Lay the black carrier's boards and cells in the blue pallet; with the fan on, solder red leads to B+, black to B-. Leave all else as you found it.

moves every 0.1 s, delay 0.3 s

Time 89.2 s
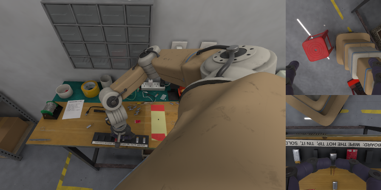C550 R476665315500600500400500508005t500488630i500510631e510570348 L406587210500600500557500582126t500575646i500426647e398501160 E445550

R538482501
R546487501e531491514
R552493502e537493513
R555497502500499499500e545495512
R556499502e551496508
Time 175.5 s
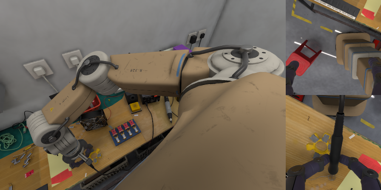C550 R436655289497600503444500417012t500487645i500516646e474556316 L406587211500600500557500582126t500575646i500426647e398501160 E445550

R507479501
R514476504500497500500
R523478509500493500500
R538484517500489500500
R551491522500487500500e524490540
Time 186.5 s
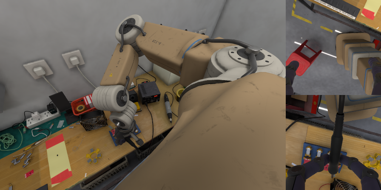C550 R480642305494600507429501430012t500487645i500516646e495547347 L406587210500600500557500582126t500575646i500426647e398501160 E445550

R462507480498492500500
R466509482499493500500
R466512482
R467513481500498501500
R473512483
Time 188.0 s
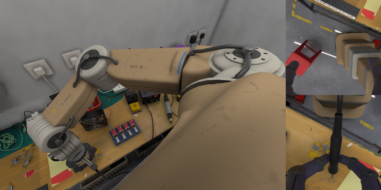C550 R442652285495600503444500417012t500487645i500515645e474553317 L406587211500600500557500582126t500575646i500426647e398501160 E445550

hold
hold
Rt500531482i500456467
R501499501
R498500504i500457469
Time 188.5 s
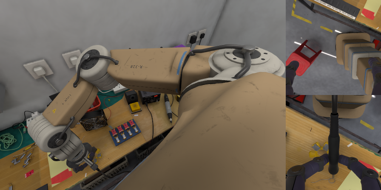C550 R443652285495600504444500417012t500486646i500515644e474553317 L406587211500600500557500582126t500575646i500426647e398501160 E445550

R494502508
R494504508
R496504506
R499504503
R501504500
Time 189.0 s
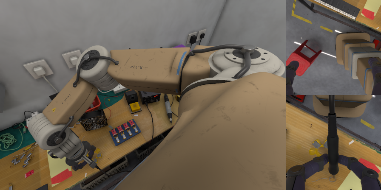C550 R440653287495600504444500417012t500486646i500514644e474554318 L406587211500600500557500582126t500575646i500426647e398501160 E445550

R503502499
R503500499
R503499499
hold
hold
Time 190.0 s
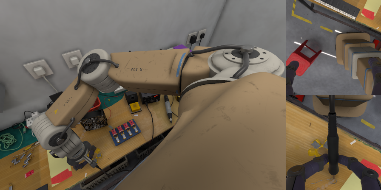C550 R440656288495600504444500417012t500486646i500514644e475556317 L406587211500600500557500582126t500575646i500426647e398501160 E445550

R502499500
hold
R502498500
hold
R502499499
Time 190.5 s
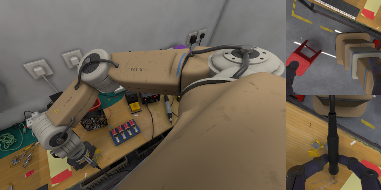C550 R441656288495600504444500417012t500486646i500514644e475556317 L406587211500600500557500582126t500575646i500426647e398501160 E445550

R502499499
hold
R502498500
hold
R502498500t500533480i500457471
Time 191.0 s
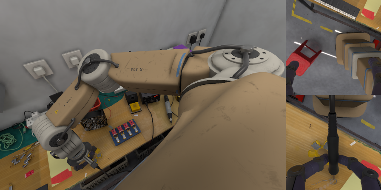C550 R441656287495600504444500417012t500486646i500514644e475556317 L406587211500600500557500582126t500575646i500426647e398501160 E445550

hold
R503498500
R504490500
R505481500
R510476503500498500500
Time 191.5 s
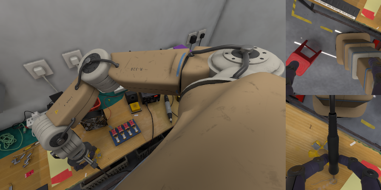C550 R441656287495600504444500417012t500486646i500514644e475556317 L406587211500600500557500582126t500575646i500426647e398501160 E445550

R517477507500495500500
R529483516500492500500
R542489524500490500500
R550494529500488500500
R553497531500487500500
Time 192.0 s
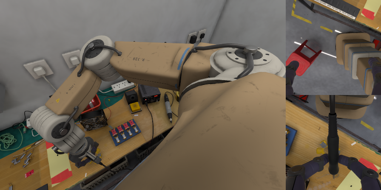C550 R446646289494600503448500414012t500486646i500514644e476550323 L406587211500600500557500582126t500575646i500426647e398501160 E445550

R554499532500487499500e537494539
R553499531500487499500t500533479i500458472e541494536
R552499532500487500500e548496533
R550500532500488500500
R544503529500490500500
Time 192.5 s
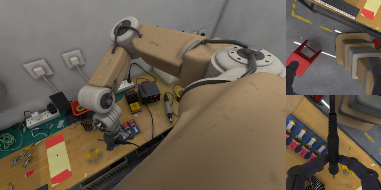C550 R473644305493600502469500405012t500486646i500514644e492547344 L406587210500600500557500582126t500575646i500426647e398502159 E445550

R536505524501492500500
R528506518e545509512
R521506512
R511504506
hold
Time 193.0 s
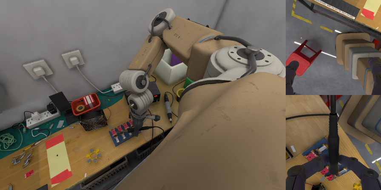C550 R496646320492600501487500401012t500486646i500515644e520547359 L406587210500600500557500582126t500575646i500426647e397502159 E445550

R501499500
hold
R501498499500499500500
hold
R500500500500500500500
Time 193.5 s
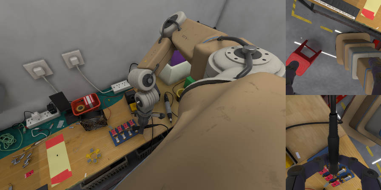C550 R500648323492600501487500401012t500486646i500515644e530549361 L406587210500600500557500582126t500575646i500426647e397502159 E445550

R499504500
R499507500
R500507500
R500504500i500458473
hold
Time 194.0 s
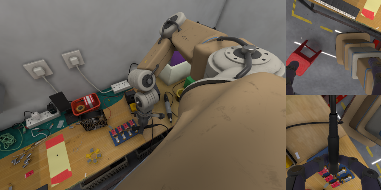C550 R499649323493600501488500401012t500486646i500515644e530550361 L406587210500600500557500582126t500575646i500426647e397502159 E445550

hold
hold
hold
hold
R501499499
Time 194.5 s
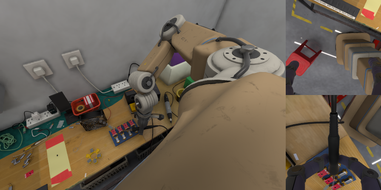C550 R499651323492600501488500401012t500486646i500515644e530551360 L406587210500600500557500582126t500575646i500426647e397502159 E445550

hold
hold
hold
hold
hold
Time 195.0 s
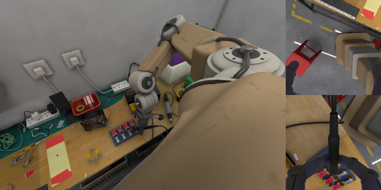C550 R499651323492600501488500401012t500486646i500515644e530551360 L406587210500600500557500582126t500575646i500426647e397502159 E445550

hold
hold
hold
hold
hold
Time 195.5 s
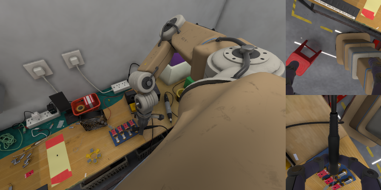C550 R499651323492600501488500401012t500486646i500515644e530551360 L406587210500600500557500582126t500575646i500426647e397502159 E445550

hold
R501498500t500533478i500458474
R503495500
R504495501
R504499502
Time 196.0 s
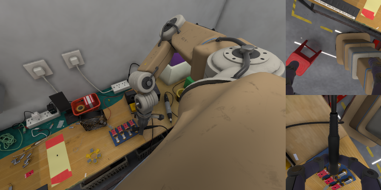C550 R499651323492600501488500401012t500486646i500515645e530551360 L406587210500600500557500582126t500575646i500426647e397502159 E445550

R503502501t500531480i500455471
R502502500
Rt500530481i500454469
hold
hold
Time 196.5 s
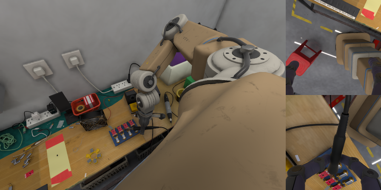C550 R501651324493600501488500401012t500489644i500517646e532551361 L406587210500600500557500582126t500575646i500426647e397502159 E445550

hold
hold
hold
hold
hold
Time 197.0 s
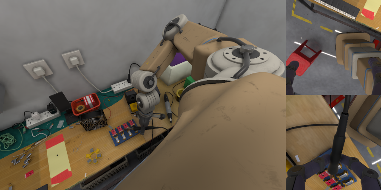C550 R501651324492600501488500401012t500489644i500517646e532551361 L406587210500600500557500582126t500575646i500426647e397502159 E445550

hold
hold
hold
hold
hold
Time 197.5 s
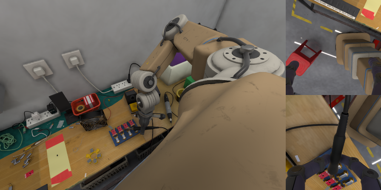C550 R501651324492600501488500401012t500489644i500517646e532551361 L406587210500600500557500582126t500575646i500426647e397502159 E445550

hold
Rt500529482i500453468
hold
hold
hold
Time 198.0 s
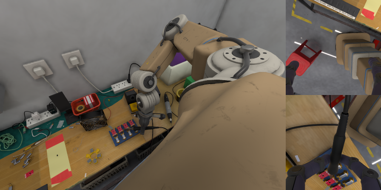C550 R501651324492600501488500401012t500489644i500517646e532551361 L406587210500600500557500582126t500575646i500426647e397502159 E445550

hold
R500498499
R500498498
hold
hold
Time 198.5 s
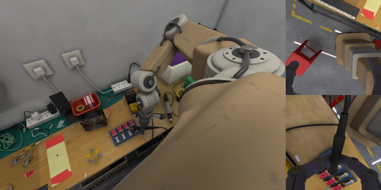C550 R501651324493600501488500401012t500488644i500517646e532551361 L406587210500600500557500582126t500575646i500426647e397502159 E445550

hold
R500490496500505500500
R501482493500511501500
R504480496500518501500
R507483503501523501500
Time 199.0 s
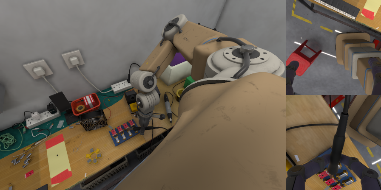C550 R501651323493600501487500401012t500488644i500517646e532551361 L406587210500600500557500582126t500575646i500426647e397502159 E445550

R507490510501525501500
R506496514501526501500
R504500517501527501500
R501503518501527501500e507496502
R499504520501525501500t500529483i500453467
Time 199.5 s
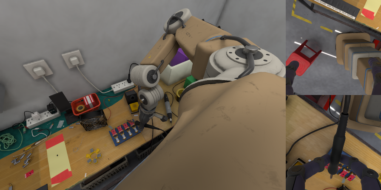C550 R503643325491599505451500413012t500488644i500517646e533547361 L406587210500600500557500582126t500575646i500426647e397502160 E445550

R498504523501523501500
R503504525501515501500
R507505526501508501500
R506508517
R503511505
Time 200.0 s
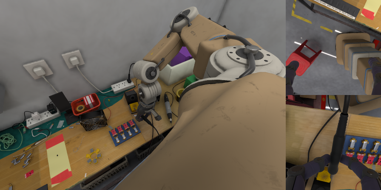C550 R503646338493599510416500445012t500488644i500517646e541546362 L406587210500600500557500582126t500575646i500426647e397502159 E445550

R503509496
R505504492
R506500490
R506499490
R505498493
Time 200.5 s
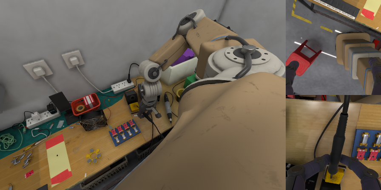C550 R505651342493599511415500447012t500488644i500517646e544548361 L406587210500600500557500582126t500575646i500426647e397502159 E445550

R502498497
hold
hold
hold
Ri500453466
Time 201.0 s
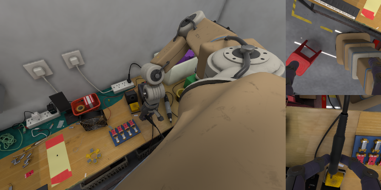C550 R507651339493599511415500447012t500488644i500517646e545549361 L406587210500600500557500582126t500575646i500426647e397502159 E445550

hold
hold
R501493496
R502485491
R499481484
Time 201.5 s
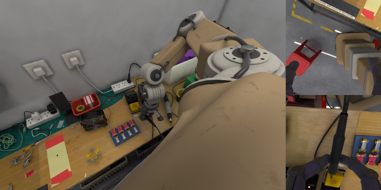C550 R507651339493599511415500447012t500488644i500517646e545549361 L406587210500600500557500582126t500575646i500426647e397502159 E445550

R493482476e468495501
R486486468500498499500t500528484e448498499
R480492462499495499500e435501491
R475495460499493499500e431504484
R472496462499492499500e436504478
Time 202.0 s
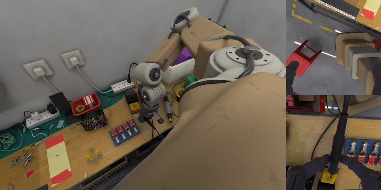C550 R505644331493599511415500447012t500488644i500517646e538547362 L406587210500600500557500582126t500575646i500426647e397501159 E445550

R470497466498492498500e448502476
R466498469498492498500e456500476
R463499473498492499500e464498477
R462500475498492500500
R461500477498491500500
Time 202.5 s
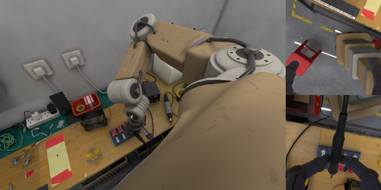C550 R490642312494600508424501435012t500488645i500517646e505548353 L406587210500600500557500582126t500575646i500426647e397502160 E445550

R459501477499491499500
R460502479499491499500
R461504480499491499500
R464506482499493500500
R466508484499494500500
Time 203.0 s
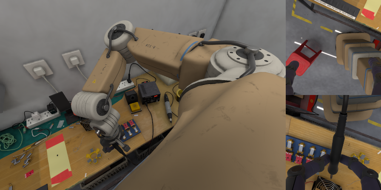C550 R468643298496600505435501424012t500488645i500517646e488548340 L406587210500600500557500582126t500575646i500426647e398501160 E445550

R468510485499496500500
R467513484i500453465
R470513486
R478510489
R487505494
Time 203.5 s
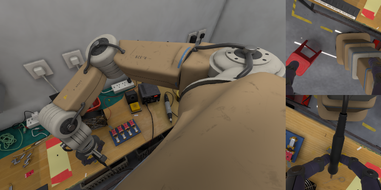C550 R449648289497600503444501417012t500488645i500517646e478551326 L406587210500600500557500582126t500575646i500426647e398501160 E445550

R496501498
hold
R501499501500500501500
R501499500
hold
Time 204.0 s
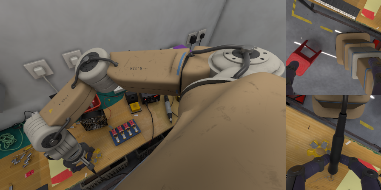C550 R440652285497600503444500417012t500488645i500516646e474555316 L406587211500600500557500582126t500575646i500426647e398501160 E445550

hold
R502498501
hold
R502499501
hold
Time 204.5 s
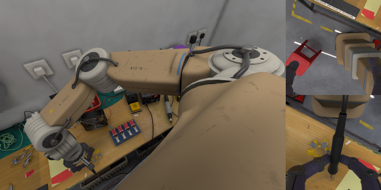C550 R440652285496600503444500417012t500488645i500516646e474555316 L406587211500600500557500582126t500575646i500426647e398501160 E445550

hold
R502498500
hold
R501499501
R496501504
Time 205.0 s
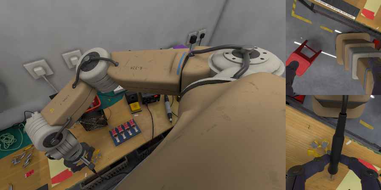C550 R440652285496600503444500417012t500488645i500516646e474555317 L406587211500600500557500582126t500575646i500426647e398501160 E445550

R492504506
R494506504
R499506502e498501495
R500503502
R499500502
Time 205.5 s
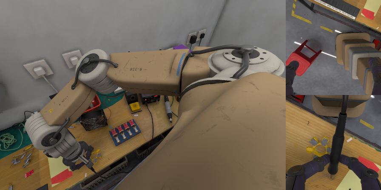C550 R438654287496600503444500417012t500488645i500516646e474555316 L406587211500600500557500582126t500575646i500426647e398501160 E445550

hold
hold
R501498501
hold
Rt500528485i500453464
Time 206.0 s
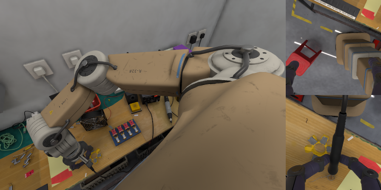C550 R437656288496600503444500417012t500488645i500516646e474555315 L406587211500600500557500582126t500575646i500426647e398501160 E445550

R500499500
hold
hold
R501498501t500531482i500455467
Rt500532481i500457469
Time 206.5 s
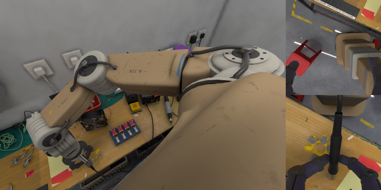C550 R436656288496600503444500417012t500486646i500515645e474555314 L406587211500600500557500582126t500575646i500426647e398501160 E445550

hold
hold
R501499501
hold
hold
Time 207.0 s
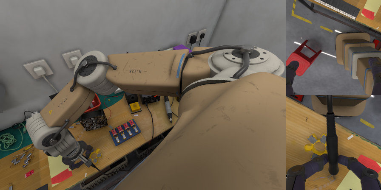C550 R436656288496600503444500417012t500485646i500514644e474555314 L406587211500600500557500582126t500575646i500426647e398501160 E445550

R501498500
R500498501
hold
Rt500533480i500458470
R501497500
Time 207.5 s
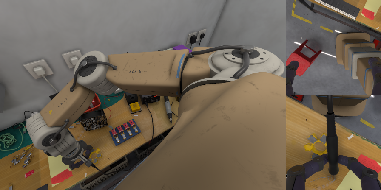C550 R436656288496600503444500417012t500485646i500514644e474555314 L406587211500600500557500582126t500575646i500426647e398501160 E445550

R503489500
R506480501
R512476503500498500500
R519478507500496500500
R532484514500493500500
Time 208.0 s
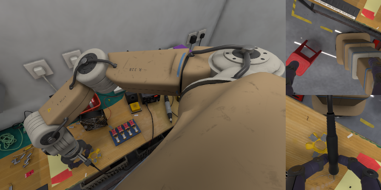C550 R436653288496600503444500417012t500485646i500514644e474554315 L406587211500600500557500582126t500575646i500426647e398501160 E445550

R544490521500491500500
R551495525500490500500i500458472
R554498527500489500500e529493538
R555499527500489499500
R555498527500489499500
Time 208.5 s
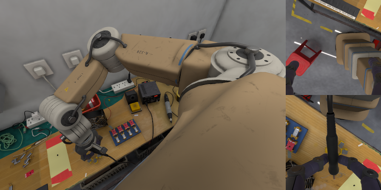C550 R452644295495600503454500411012t500485646i500514644e480548330 L406587211500600500557500582126t500575646i500426647e398501160 E445550

R554498528500489500500
R554499528500489500500
R553500528500490499500
R550501527500490500500
R544503524501492500500e563506519
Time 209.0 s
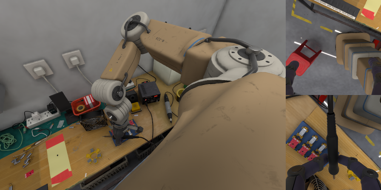C550 R481644310493600501473500404012t500486646i500514644e499546350 L406587210500600500557500582126t500575646i500426647e398502159 E445550

R537505521501494499500
R528506517
R520506512
R510503506500499500500t500533479
R503500501
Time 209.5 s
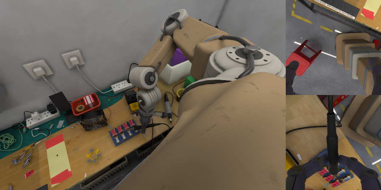C550 R503646323494600501487500401012t500486646i500514644e531548361 L406587210500600500557500582126t500575646i500426647e397502159 E445550

hold
hold
hold
hold
R500499499
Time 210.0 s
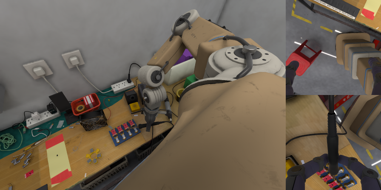C550 R507648326494600501489500401012t500486646i500514644e540548361 L406587210500600500557500582126t500575646i500426647e397502159 E445550

R499499499
Ri500458473
R500498499
hold
hold
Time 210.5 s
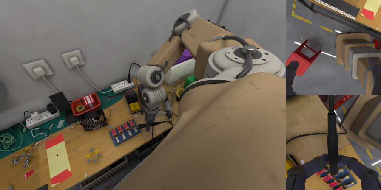C550 R507648326494600501489500401012t500486646i500514644e539548361 L406587210500600500557500582126t500575646i500426647e397502159 E445550

hold
R500502503
R500506507
R501507506
R501506503
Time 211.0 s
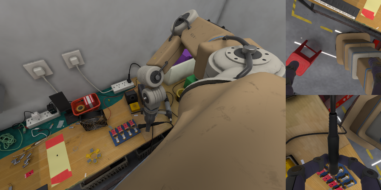C550 R507648326494600501489500401012t500486646i500515644e539548361 L406587210500600500557500582126t500575646i500426647e397502159 E445550

hold
hold
hold
hold
hold
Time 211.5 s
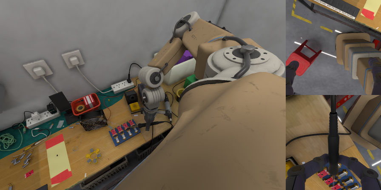C550 R507651328494600501489500401012t500486646i500515644e541549361 L406587210500600500557500582126t500575646i500426647e397502159 E445550

hold
hold
hold
hold
Rt500533478i500458473
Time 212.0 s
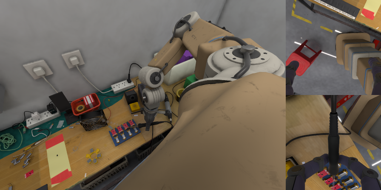C550 R507651328494600501488500401012t500486646i500515645e541549361 L406587210500600500557500582126t500575646i500426647e397502159 E445550

hold
hold
hold
hold
hold
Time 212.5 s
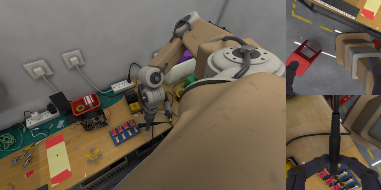C550 R507651328494600501488500401012t500487645i500515645e541549361 L406587210500600500557500582126t500575646i500426647e397502159 E445550

Rt500531480i500456471
hold
hold
R502497500
R504495501
